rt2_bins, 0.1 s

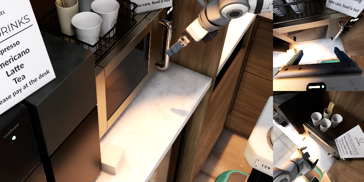R 197 -399 273, -5 -55 -83, -100 10 0, 110. Camera 1038 -76 970, -61 -34 -71, -51 86 3

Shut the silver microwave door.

1 128 128 128 128 128 128 1
